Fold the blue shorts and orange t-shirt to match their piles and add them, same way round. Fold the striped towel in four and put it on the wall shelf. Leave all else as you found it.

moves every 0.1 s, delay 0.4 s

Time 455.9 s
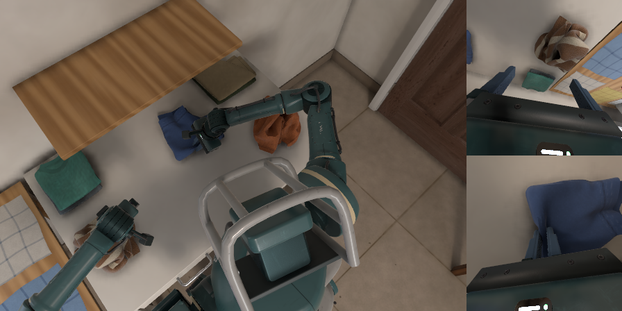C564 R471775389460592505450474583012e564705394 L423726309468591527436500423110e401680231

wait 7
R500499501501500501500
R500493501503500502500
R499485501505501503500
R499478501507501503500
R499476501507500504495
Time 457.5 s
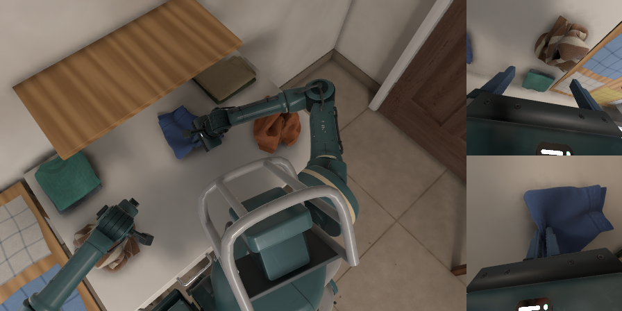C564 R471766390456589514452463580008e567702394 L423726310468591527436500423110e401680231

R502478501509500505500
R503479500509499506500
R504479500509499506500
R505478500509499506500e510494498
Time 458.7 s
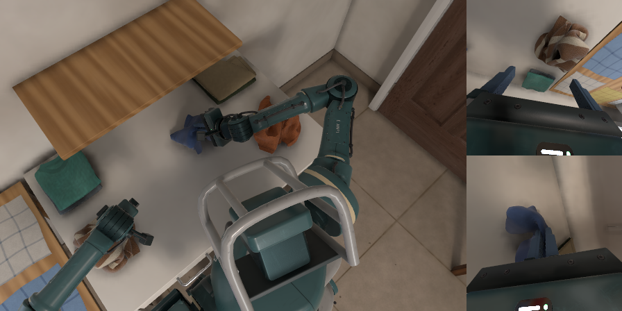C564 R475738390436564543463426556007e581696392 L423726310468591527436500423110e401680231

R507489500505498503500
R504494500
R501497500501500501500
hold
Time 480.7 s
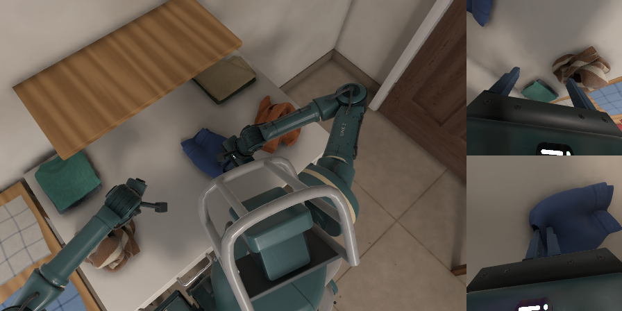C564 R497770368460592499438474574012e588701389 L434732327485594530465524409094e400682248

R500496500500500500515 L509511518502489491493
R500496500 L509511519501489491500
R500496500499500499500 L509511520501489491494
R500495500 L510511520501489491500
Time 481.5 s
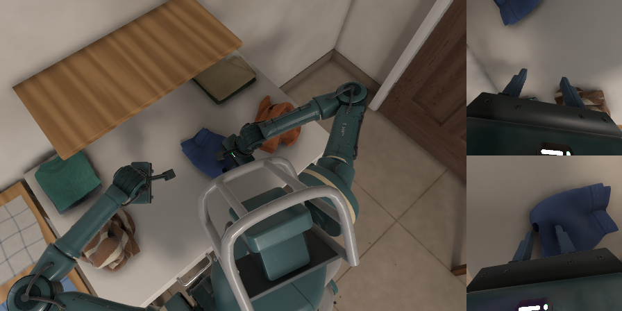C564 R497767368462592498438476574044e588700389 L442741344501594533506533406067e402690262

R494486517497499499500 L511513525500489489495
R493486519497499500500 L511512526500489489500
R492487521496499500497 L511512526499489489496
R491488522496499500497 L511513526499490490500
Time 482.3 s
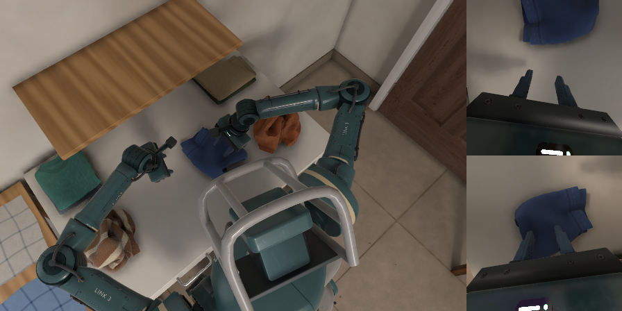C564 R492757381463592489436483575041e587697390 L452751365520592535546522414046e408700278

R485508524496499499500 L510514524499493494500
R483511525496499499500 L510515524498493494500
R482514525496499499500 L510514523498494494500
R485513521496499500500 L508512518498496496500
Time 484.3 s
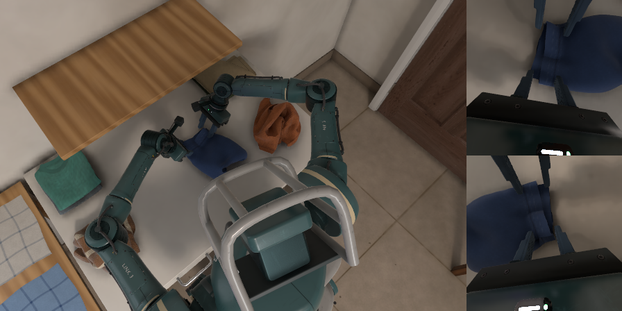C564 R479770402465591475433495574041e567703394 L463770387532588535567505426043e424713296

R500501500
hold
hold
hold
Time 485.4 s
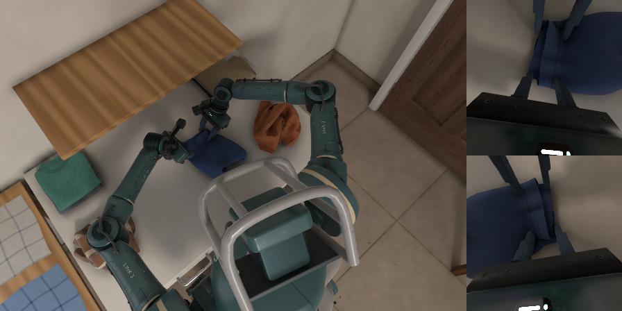C564 R479773401465591475433495574041e567704394 L464772387532588535567505426043e425714296

R499503499 L501503501
R499503499
R499503499
L501502501500500500503
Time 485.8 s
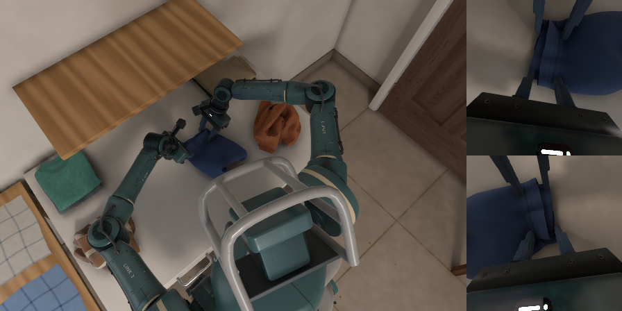C564 R479774401465591475433495574041e567704394 L464772387532588535567505426040e425715296

L501503501
R499503500
hold
R499503499
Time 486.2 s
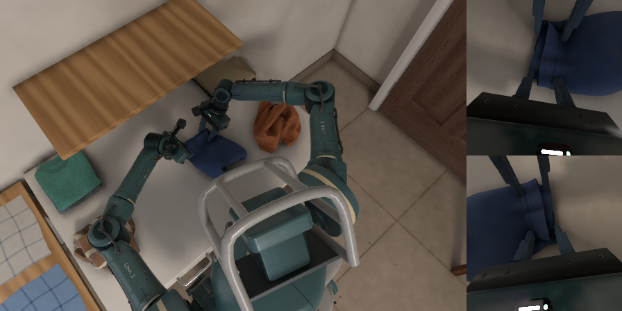C564 R479774401465591475433495574041e567705394 L464772387532588535567505426043e425715296

hold
hold
hold
hold
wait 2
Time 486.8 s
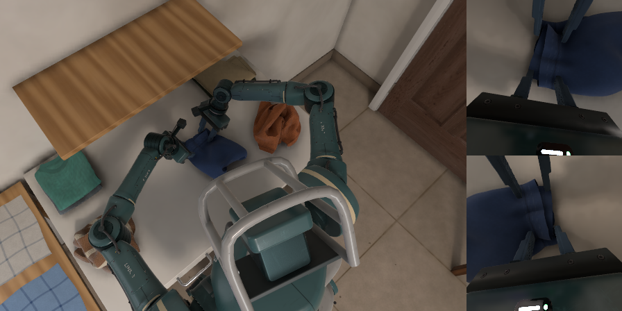C564 R478774401465591475433495574041e566705394 L464772387532588535567505426043e425715296

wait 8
R500503499500500500495 L500503500500500500494
hold
R499503500
R499504500 L499504501
R499504500500500500495 L499504501499499500494
hold
L499503501
hold
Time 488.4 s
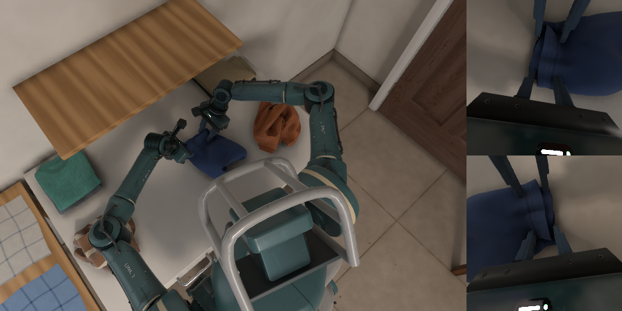C564 R478775401466591475433495574036e566705394 L464773387532588535567505426037e425715296

R500504500500500500494 L499503501501500501495
L499504501
hold
hold
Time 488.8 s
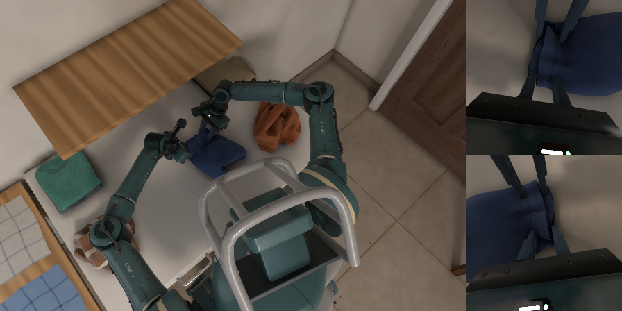C564 R478775401466591475433495574032e566705394 L464773387532588534567504426031e426715297

R499504500500500500494 L499504500499500500494
hold
hold
hold
R500504501501500500495 L498504501500500501495
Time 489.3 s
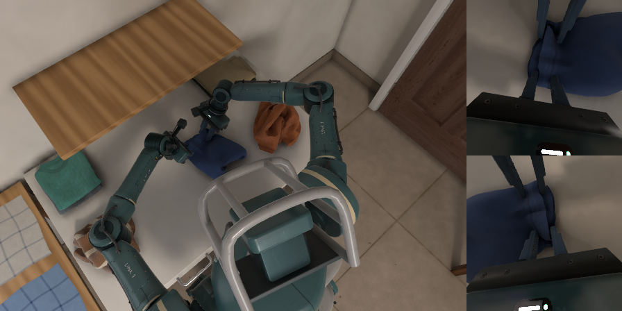C564 R478775400466590475433495574022e566705394 L465773387532588535567505426022e426715297

hold
R500504501500500500494 L498504501500499501494
hold
R500505500500500500493 L499504501500500500496
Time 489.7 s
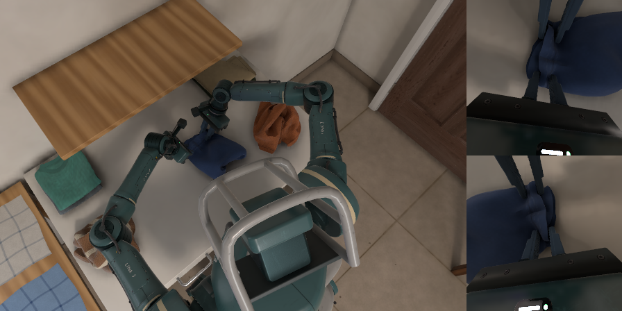C564 R478775400466591475433495574016e566705394 L465773387532588534567505426016e426715297

hold
R500504500500501500494
R500504501500500500494
R500504501500500500494
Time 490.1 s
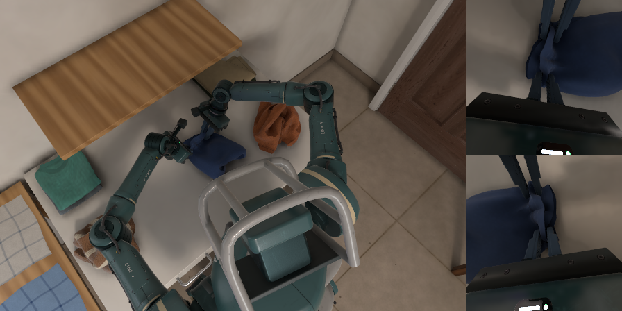C564 R478775400465590475433495574012e566705394 L464773387532588535567505426006e426715297

R500505500
hold
hold
R500504500500500499490
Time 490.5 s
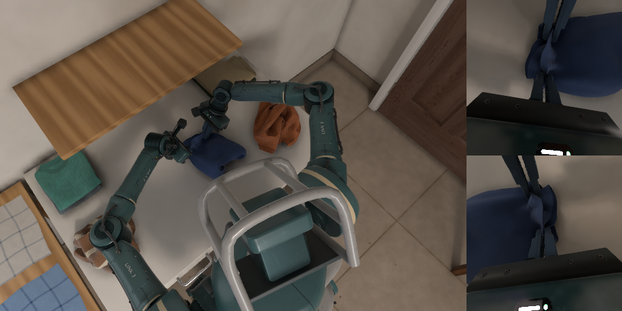C564 R478775400465590475433495574004e566705394 L464773387532588535567505426006e426715297

hold
hold
hold
hold
hold
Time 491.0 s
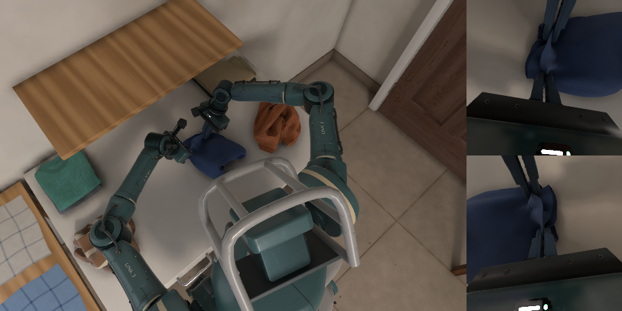C564 R478775400465590475433495574004e566705394 L464773387532588535567505426006e426715297

R500505500
hold
hold
R500504500
hold
hold
hold
hold
hold
hold
hold
R500505500
hold
R500504500
hold
hold
hold
hold
hold
hold
hold
hold
R500505500
hold
R500504500
hold
hold
hold
hold
hold
hold
hold
hold
R500505500
hold
R500504500
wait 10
R500505500
hold
hold
R501499499502500501500 L499499500501500502500
R502492498503500503500 L500493499503499503500
R503483497505499504500 L501484497505499504500
R505475496506499505500 L502476495506500505495
R506473495506500506500 L503474494506500506500
R506475494505500505500 L504475494505500505500
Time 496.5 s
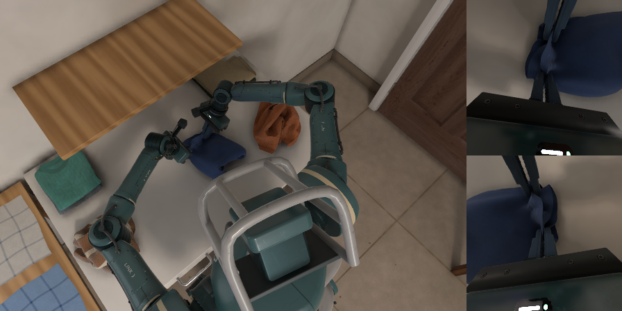C564 R478774400464590477434492574004e568704394 L464772387530588537567508426006e424714296

R506476493505500505500 L504476493505500505500
R507476492505500505500 L504476491505500505500
R507476491505500505500 L505476489505500505500
R507477489505500505500e517490495 L506476488505500504500e495491496
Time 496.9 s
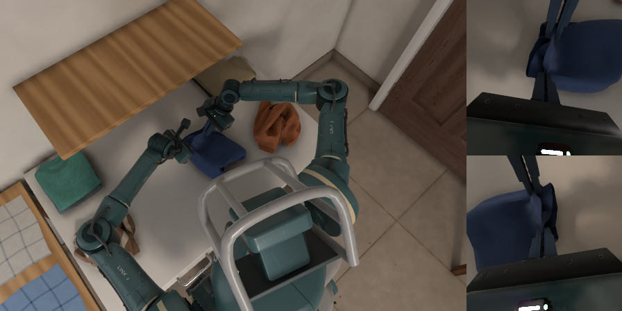C564 R481763398457589485434481573004e577701393 L466761385523587544566519427003e420707293

R507477488505500504500 L506477487505500504500e493484493
R507477488505500504500 L506477487505500504500
R508478487504500503500 L506477486503500504500
R508478486503500502500 L507478486502500503500
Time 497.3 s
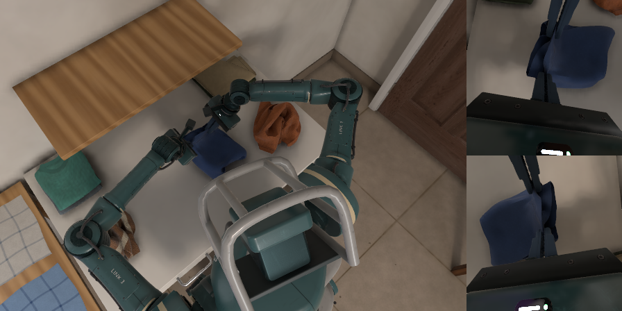C564 R483752394450586492436470571004e585697391 L468751380517584551564530429003e416701290

R508478486 L506477486
R507478486 L506477485
R507478486 L506478485
R507478486500500501500 L506478485
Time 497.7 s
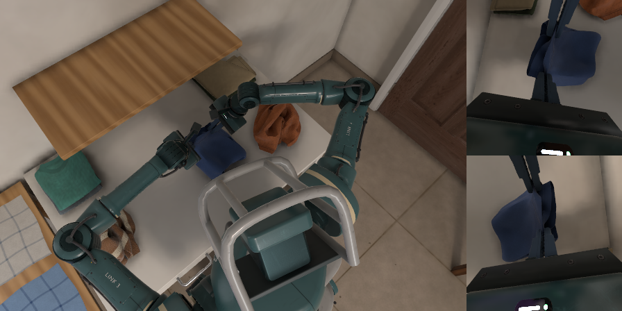C564 R487742388446584497438463569004e591694388 L471741374513582556562537431003e414693287

R507478486 L506478485
R506478485 L505477485
R506478484 L505478484500500500500
R506478485 L505477485
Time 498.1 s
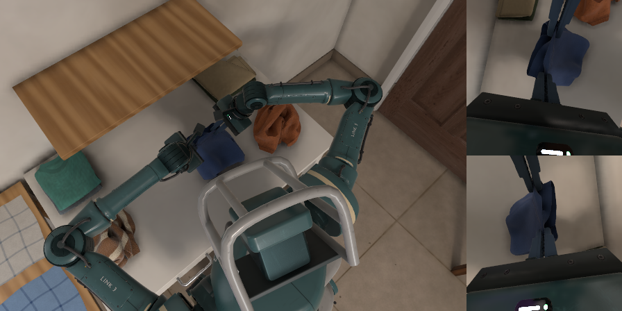C564 R489732381446584497438462569004e594692387 L474731368512582556562537431003e413688284

R506479485 L505477485
R506479484 L506478484
R505478484 L505478484
R506478484 L505478484
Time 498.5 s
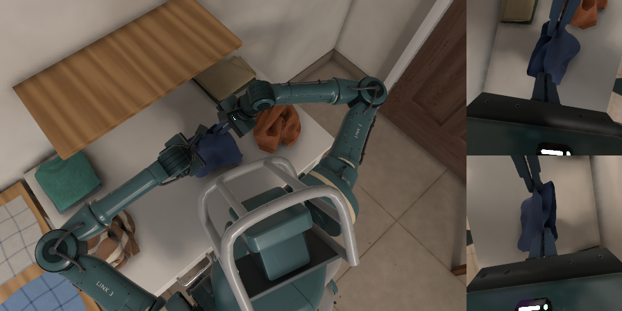C564 R492722375445584497438462569004e595690386 L476721361512582556562538431003e412682282

R506478484500499499500 L506478484e501484492
R506478484499500499500e497487499 L506478484499500499500
R506478484498500498500 L506477484498500498500
R507478484498500497500 L506478484498500498500
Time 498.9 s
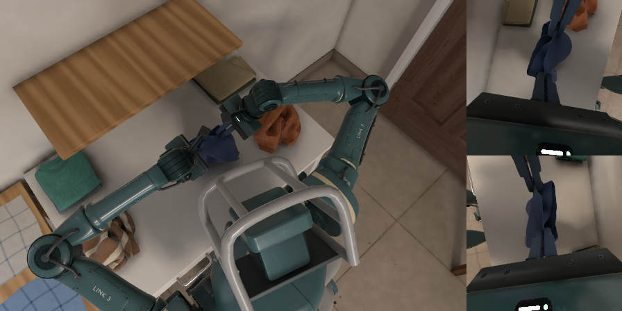C564 R494713368445584497438462569004e595687386 L479711354512582556562538431003e412677279

R507478484497500497500 L506479484497500498500
R506478483496500497500 L507478484496500497500
R506479483496499497500 L507478483496500496500
R507480484496499496500 L506479484496500496500
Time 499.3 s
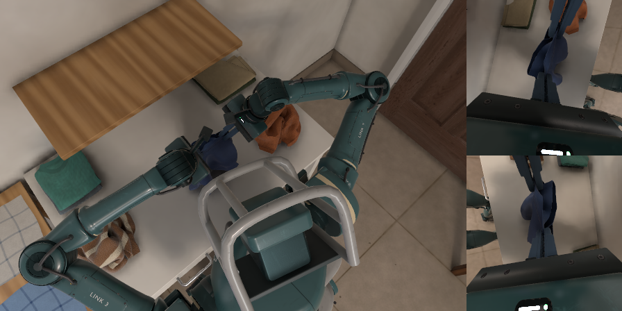C564 R497703361448585495437465570004e593682386 L481702347514583554563535431003e412671276

R506483486497500497500 L505483487497500497500
R504488490498500498500 L504488491498500498500
R502494495 L502494495
R501498499499500499500
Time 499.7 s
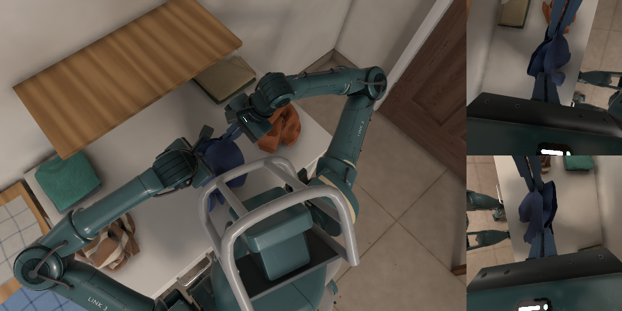C564 R500694354452587490435472571004e589677386 L484692340518585549564527429003e413667274

R500500500
hold
hold
hold
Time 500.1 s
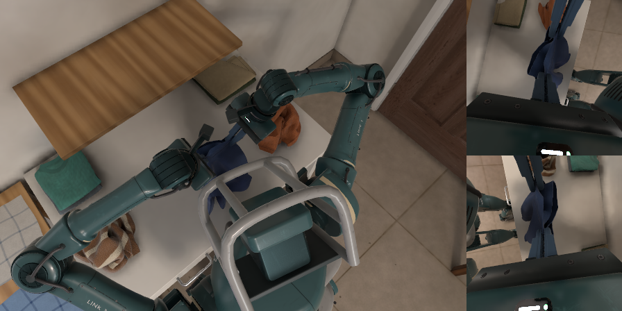C564 R501691351454588488435475572004e587675386 L485689337520586548565525428003e413665273

hold
hold
hold
hold
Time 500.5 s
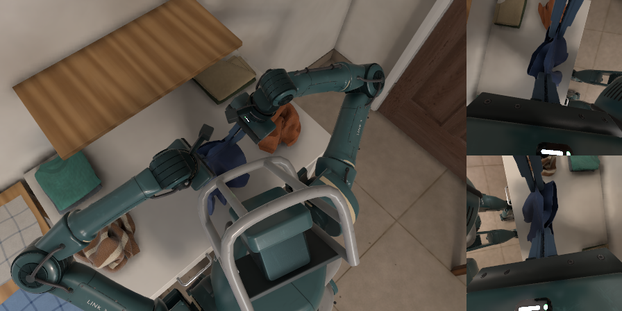C564 R501691351454588488435476572004e587675386 L485689337520586548565525428003e413665273

hold
hold
hold
hold
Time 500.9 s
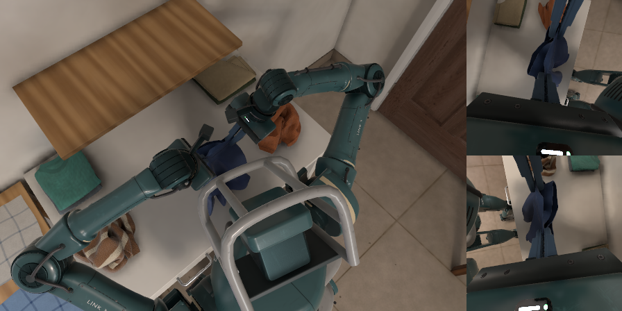C564 R501691351454588488435476572004e587675386 L485689337520586548565525428003e413665273

hold
hold
hold
hold
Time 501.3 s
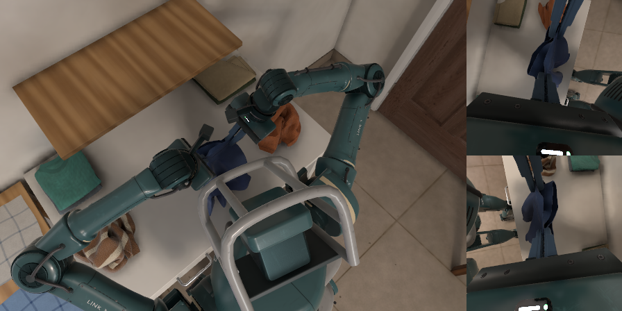C564 R501691351454588488435476572004e587675386 L485689337520586548565525428003e413665273

hold
hold
hold
hold
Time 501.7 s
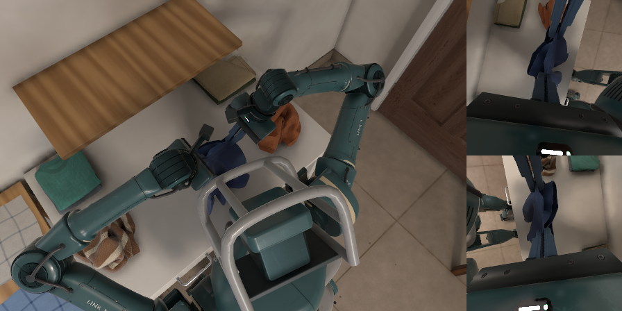C564 R501691351454588488435476572004e587675386 L485689337520586548565525428003e413665273

hold
hold
hold
hold
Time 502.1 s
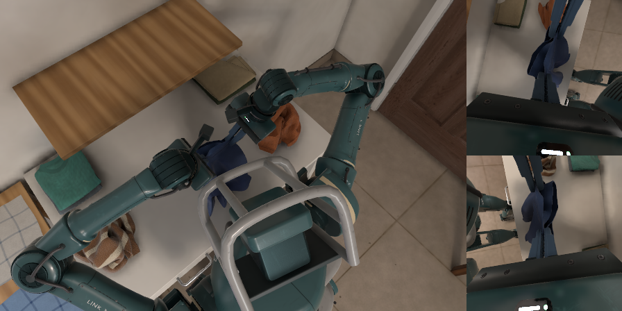C564 R501691351454588488435476572004e587675386 L485689337520586548565525428003e413665273

hold
hold
hold
hold
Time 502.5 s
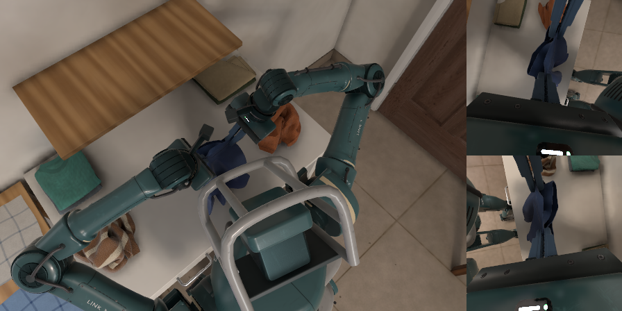C564 R501691351454588488435476572004e587675386 L485689337520586548565525428003e413665273

hold
hold
hold
hold
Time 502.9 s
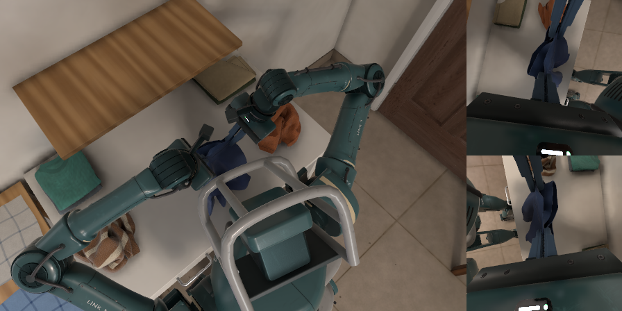C564 R501691351454588488435476572004e587675386 L485689337520586548565525428003e413665273

hold
hold
hold
hold
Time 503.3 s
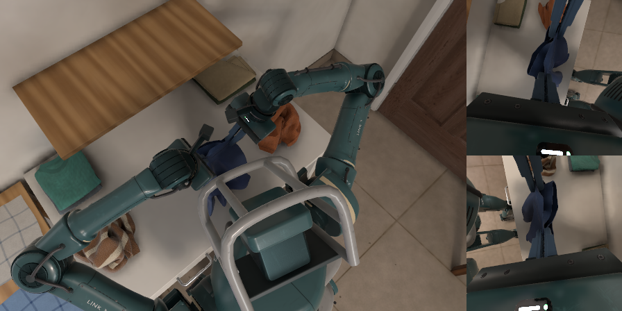C564 R501691351454588488435476572004e587675386 L485689337520586548565525428003e413665273

hold
hold
hold
hold
R500500501
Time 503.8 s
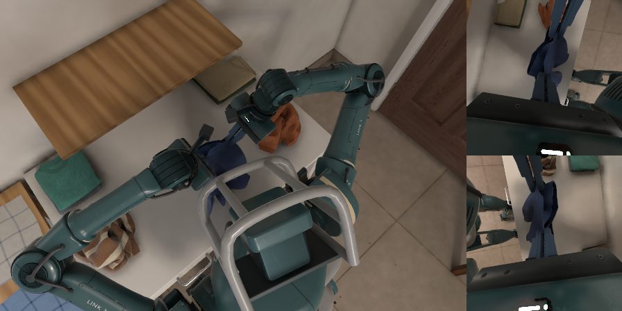C564 R501691351454588488435476572004e587675386 L485689337520586548565525428003e413665273

R498504503 L498503502
R495508506501500501500 L495508505
R491513509 L491513508
R489516510501500501500 L490517510501499501500
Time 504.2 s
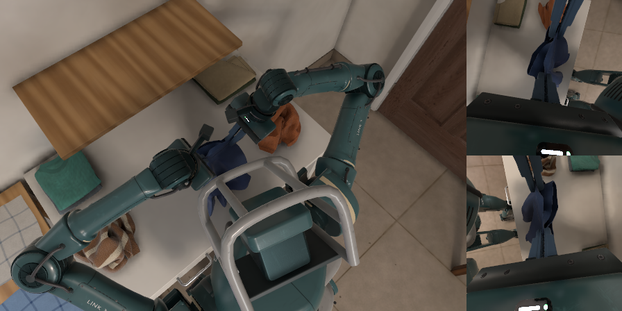C564 R501691351454588488435476572004e587675386 L485689337520586548565525428003e413665273

R488518511502500501500e500504501 L489518511502499501500
R489519512 L490519511502500501500
R490518512502501502500 L490519511
R490519512 L489519511501500501500
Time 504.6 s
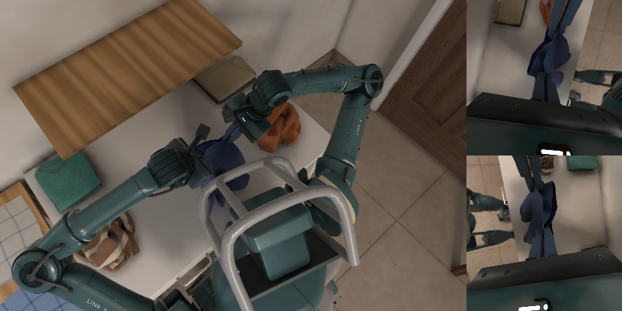C564 R497696354453588489435474572004e587677387 L482695341519585548565526429003e412669273

R490519511501500501500 L490519510502500502500
R490519511501500501500 L490520510
R490519511502500502500 L490520510501500501500
R490520511 L490520511501500501500
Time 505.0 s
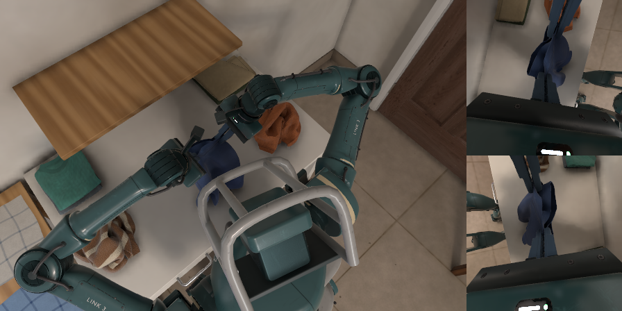C564 R493705359451587492436471571004e587680388 L478703346518585550565528429003e410675273

R490520511502500501500 L490520511502500502500
R490519511502500501500 L490519511e497508499
R490519511501500502500 L489519510501499501500
R490519512501500502500 L489518510502500502500
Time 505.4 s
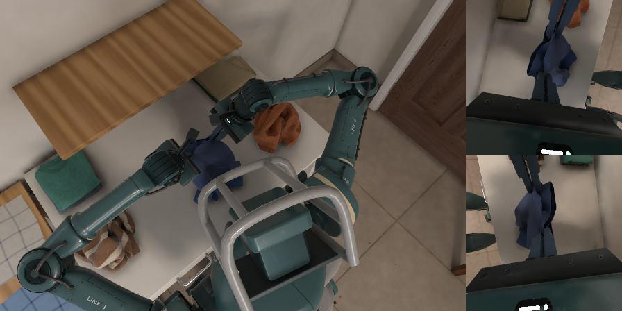C564 R488713364449586493437468571004e586683389 L473712350517584551564531429003e408680274

R490519512502500502500 L489519511502500502500
R489518512503500502500 L489519512502500502500
R489518512 L489519511502500502500
R489518513502500502500 L489518511502500502500
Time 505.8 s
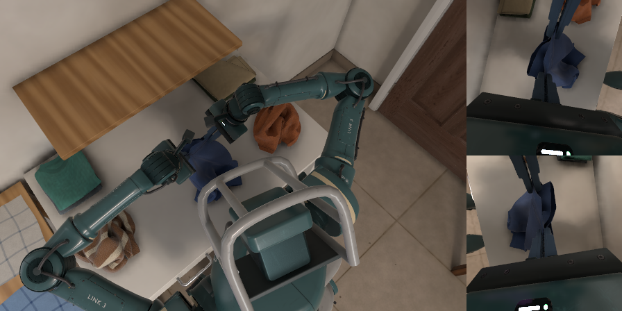C564 R484722369448585495437466570004e584687390 L469720355515583554563534430003e407684274

R489518513503500502500 L489518512503500502500
R489518512503500502500e495504502 L489518512503500502500
R489517512502500502500e496504502 L489518511502500502500
R489517513502500502500e494505502 L488518511502500502500
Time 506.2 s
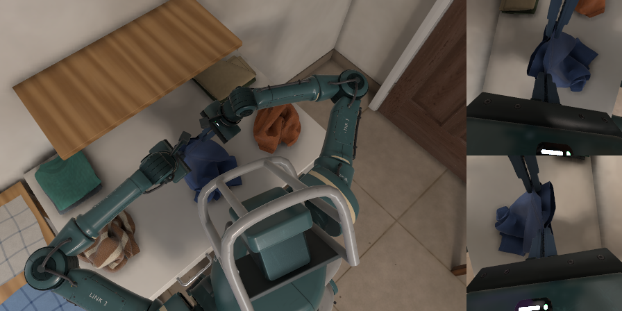C564 R479730374446584497438462569004e582690391 L464729360512582556562537431003e406689274

R489518513502500502500 L489518512
R489518513 L488518512501499501500
R489517513 L488518512501500501500
R489517512 L488518512501500501500
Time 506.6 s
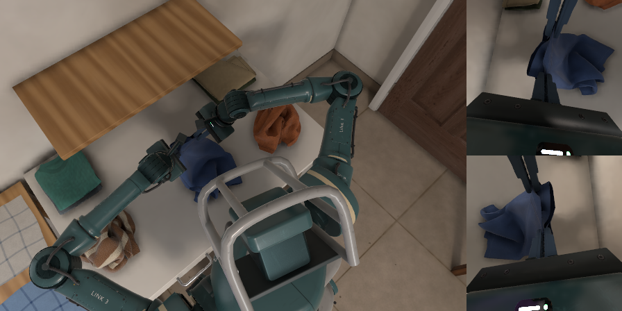C564 R474738380443582500439458567004e579692392 L459737366510580559561542432003e406694275

R489518512 L489518512
R489518513501500501500 L489517511
R489517513 L489518511
R489517512 L488518512
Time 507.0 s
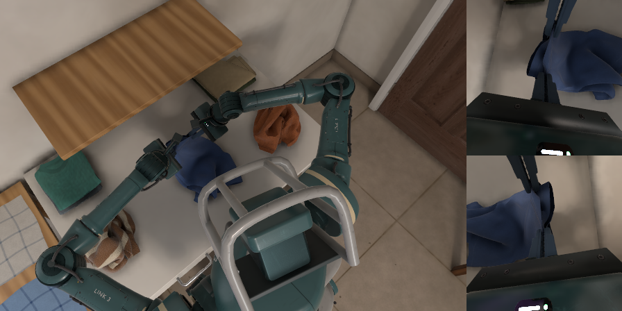C564 R469746385443582501439457567004e575695393 L454745371509580560561543433003e407699276

R488517513 L488518512
R488517513 L488517513
R489516514e487504501 L488516513e504505506
R488516514 L487515513
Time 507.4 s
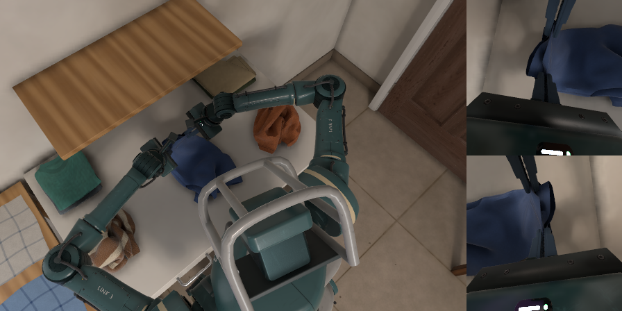C564 R464754391442581501440456567004e570699394 L449753376509580560561543433003e408704278

R487514514500500500500 L487515513500500500500
R488514514499500499500 L487516513499500499500
R488514514498500498500 L487515513498500498500
R488513514497500497500 L487513513497500497500
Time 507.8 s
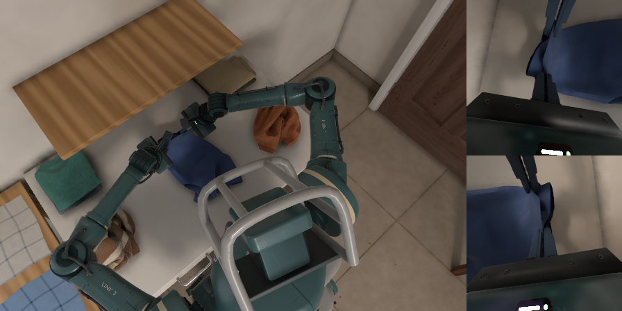C564 R459761397442581501440456567004e564701395 L444760382509580560561543433003e410707280

R490511511497500497500 L489510511497500497500
R493508508 L492507508
R496503504 L496504504
R499500501500501500500
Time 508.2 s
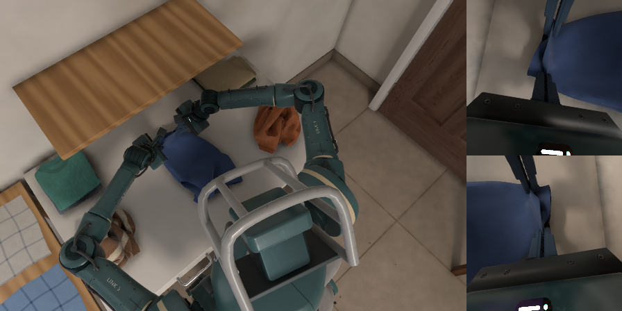C564 R454767403444583498438460568004e557705394 L439766388512581557562539432003e414711285

hold
R500500501500500500500
hold
R500500500
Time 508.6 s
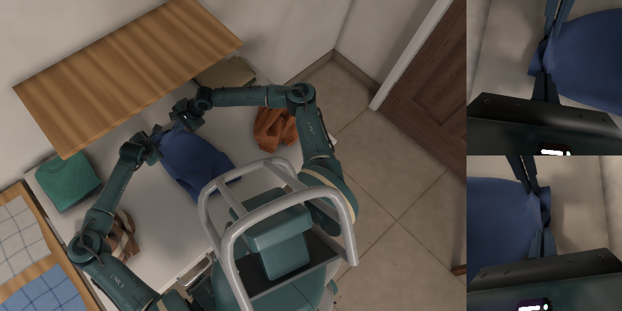C564 R452770405446584497438462569004e553706394 L437769391513582556562537431003e415712287

L500500499499500499500
R501501500498500498500 L500501500498500498500
R501503500496500496500 L500503500496499497500
R500505499494500495500 L501504500494500495500
